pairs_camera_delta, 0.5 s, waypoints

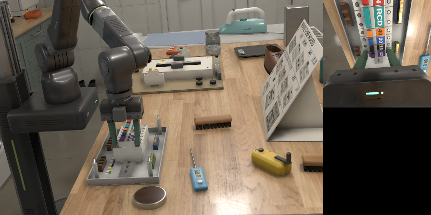R -98 92 1184, 9 92 38, 99 -5 -11, 54. Base. Camera 1460, -10 -92 -38

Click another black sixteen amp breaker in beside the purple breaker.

position x=+0 y=-10 z=-5 rotation rx=-0.1 ry=-0.3 rz=-0.3 grip=-3 | base forward=+0 left=+0 turn_left=+0.0
